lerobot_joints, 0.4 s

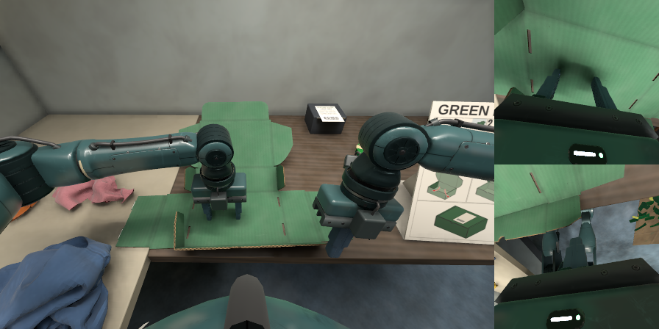R joints 86 55 -84 132 103 -88 77, 285 -153 88, -21 14 -97, 0 -99 -14, 0. L joints 78 26 -88 105 79 -90 81, 409 57 15, 1 0 -100, 4 -100 0, 59. Torso joints 310. Base. Head 0 42. Camera 111 0 444, 74 0 -67, 0 -100 0
{"right_j1.pos": 85.7, "right_j2.pos": 54.5, "right_j3.pos": -84.2, "right_j4.pos": 132.1, "right_j5.pos": 103.2, "right_j6.pos": -88.1, "right_j7.pos": 77.0, "right_grip.pos": 0, "left_j1.pos": 78.4, "left_j2.pos": 26.2, "left_j3.pos": -88.0, "left_j4.pos": 105.1, "left_j5.pos": 78.9, "left_j6.pos": -89.5, "left_j7.pos": 80.8, "left_grip.pos": 54, "t1.pos": 309.5, "forward.pos": 0.0, "left.pos": 0.0, "turn_left.pos": 0.0, "pan.pos": 0.0, "tilt.pos": 42.0}

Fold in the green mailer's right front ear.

{"right_j1.pos": 82.2, "right_j2.pos": 53.4, "right_j3.pos": -89.1, "right_j4.pos": 129.0, "right_j5.pos": 97.2, "right_j6.pos": -82.8, "right_j7.pos": 73.1, "right_grip.pos": 0, "left_j1.pos": 77.4, "left_j2.pos": 26.4, "left_j3.pos": -88.7, "left_j4.pos": 104.7, "left_j5.pos": 78.1, "left_j6.pos": -88.3, "left_j7.pos": 80.2, "left_grip.pos": 54, "t1.pos": 307.0, "forward.pos": 0.0, "left.pos": 0.1, "turn_left.pos": 0.0, "pan.pos": 0.1, "tilt.pos": 41.9}
